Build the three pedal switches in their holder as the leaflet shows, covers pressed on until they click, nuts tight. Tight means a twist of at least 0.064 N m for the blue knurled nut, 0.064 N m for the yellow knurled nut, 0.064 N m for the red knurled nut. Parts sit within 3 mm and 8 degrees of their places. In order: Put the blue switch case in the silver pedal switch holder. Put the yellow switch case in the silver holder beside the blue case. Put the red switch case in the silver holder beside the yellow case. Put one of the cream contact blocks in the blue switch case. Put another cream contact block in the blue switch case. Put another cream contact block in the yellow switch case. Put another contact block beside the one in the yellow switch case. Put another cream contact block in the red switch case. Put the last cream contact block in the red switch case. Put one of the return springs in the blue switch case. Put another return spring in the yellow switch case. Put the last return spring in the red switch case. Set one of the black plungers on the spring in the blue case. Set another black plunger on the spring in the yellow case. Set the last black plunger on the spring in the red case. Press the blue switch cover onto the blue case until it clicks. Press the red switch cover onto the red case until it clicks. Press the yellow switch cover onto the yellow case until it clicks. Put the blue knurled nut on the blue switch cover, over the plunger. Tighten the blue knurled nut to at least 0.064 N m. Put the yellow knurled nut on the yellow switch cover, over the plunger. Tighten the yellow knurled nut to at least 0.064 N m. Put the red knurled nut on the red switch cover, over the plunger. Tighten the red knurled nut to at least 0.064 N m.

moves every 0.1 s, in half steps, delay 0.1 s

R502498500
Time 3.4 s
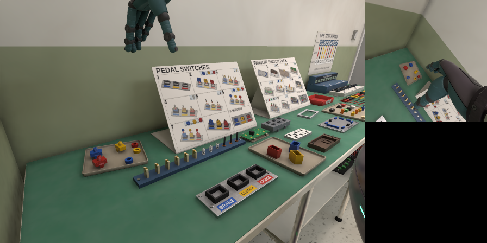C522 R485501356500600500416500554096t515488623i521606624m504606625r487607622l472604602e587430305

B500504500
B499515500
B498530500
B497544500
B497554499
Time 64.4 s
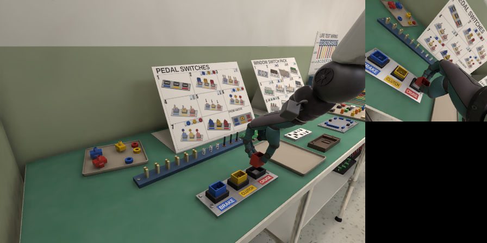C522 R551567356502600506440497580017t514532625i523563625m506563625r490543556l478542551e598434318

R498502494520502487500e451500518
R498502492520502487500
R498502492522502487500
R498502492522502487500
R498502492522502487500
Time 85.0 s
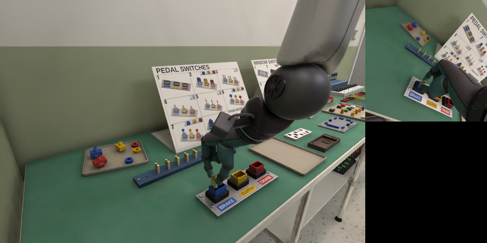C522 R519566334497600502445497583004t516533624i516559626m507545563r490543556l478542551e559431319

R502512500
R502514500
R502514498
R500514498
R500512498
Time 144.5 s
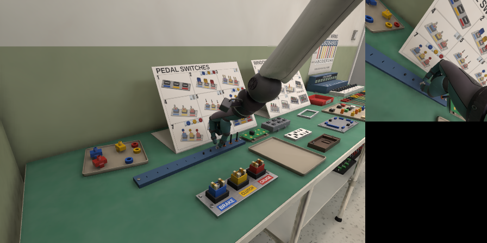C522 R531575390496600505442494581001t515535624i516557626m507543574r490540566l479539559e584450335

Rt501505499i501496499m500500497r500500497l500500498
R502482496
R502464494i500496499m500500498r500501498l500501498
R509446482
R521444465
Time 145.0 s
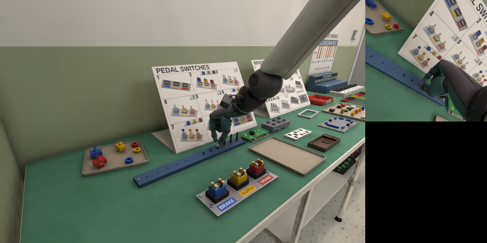C522 R531571390496600505442494581000t515536624i516557626m507544571r490540563l479540557e584448333

R538454438
R553468416
R562484399e560464452
R566492393e564472453
R562498395e562480456
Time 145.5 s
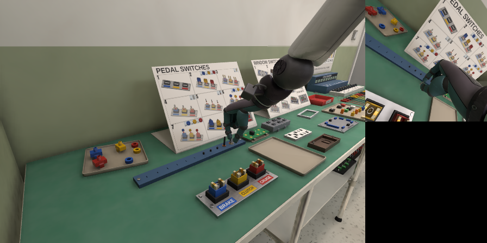C522 R541564375496600505442494581000t515535625i516557626m507544571r490541563l479540556e592438324

R556502404e556486460
R545506424e545494470
R532510447e531502485
R517508469e518504493
R507506486e508504500
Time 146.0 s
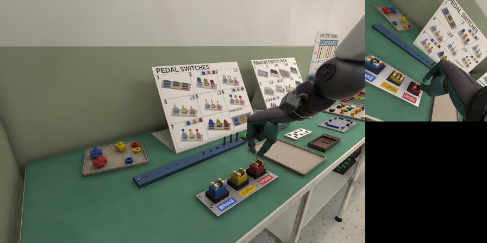C522 R551565358496600505442493581000t515535625i516557626m507544571r490541563l479540556e603435316

Re502502500
hold
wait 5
Rt500506498i501494498m500500498r500500499l500500499
R502502500i501493498m500500497r500500498l500500498
R502506500t500507498r500500497
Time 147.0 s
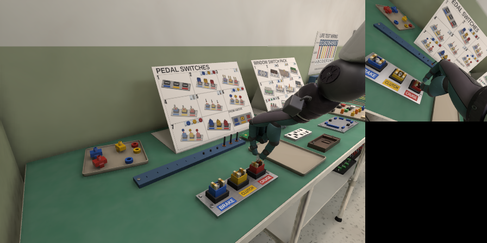C522 R551565357496600505442494581000t515535625i516556626m507544571r490541563l479540556e604435316

R502508498m500500498
R500510498m500500498r499501498l500500499
R500510498
R500510498
R500510498
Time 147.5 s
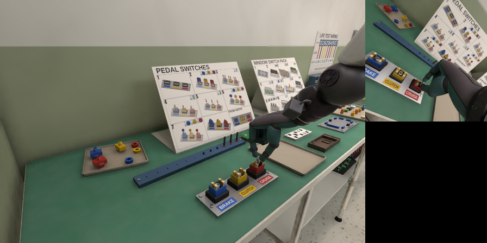C522 R551567357496600505442494581000t515536624i516556626m507544567r490541559l478540554e604437318

R500510498
R500512500
R500512500
R500512500
R500508498
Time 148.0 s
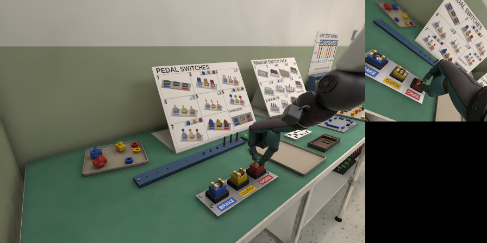C522 R552570357496600505442494581000t515536624i516556626m507544567r490542559l478540554e604439320

hold
hold
R500500498
hold
hold
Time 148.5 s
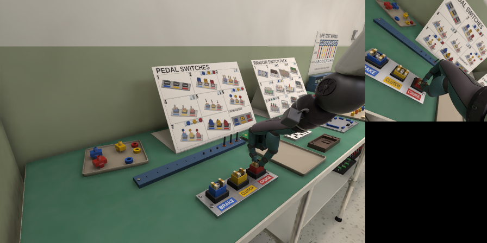C522 R552571357496600505442494581000t515536624i516556626m507544567r490542559l478540554e604440320

Rt500503499i500496499
Rt500501500i500499500
Rt500498500i500502500
Rt500496500i500504500
Rt500493500i499508499m500500502r500500501l500500501
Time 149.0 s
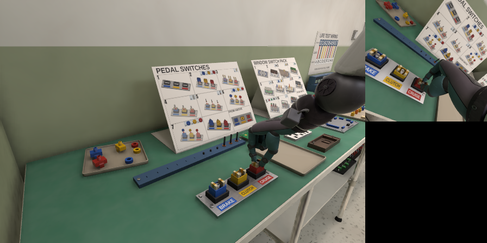C522 R551571357496600505442494581001t515535625i516557626m507544567r490542559l478540554e604440321

Rt500493500m500501503r500500502l500500502
Rt500497500i499504500m500501504r500501503
Ri500501500m499501503r500501503
R500492500t500502500r500500502l501500502
R500474500m500500502r500500502
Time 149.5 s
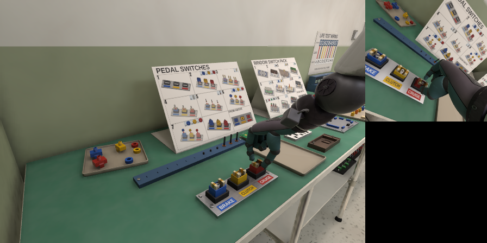C522 R552571357496600505442494581011t515528624i515565626m507545570r490542562l478540556e604440321

R496462508t500501500m500500502
R487458529r500500502l500500502
R478464555m500500502r500499501
R467476587502500500500
R458486608m500499501r500499501l501499501
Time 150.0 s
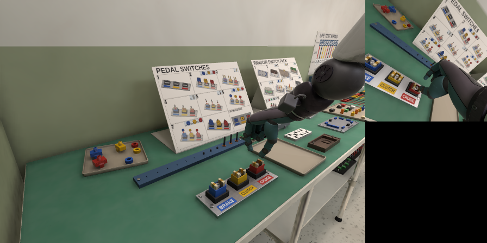C522 R550564362496600505442494581010t515530624i515564626m506545573r490542565l478540559e602435317

R455494620m500499501
R455502620502502502500r500499501
R458512610
R465524589
R476540561504500500500
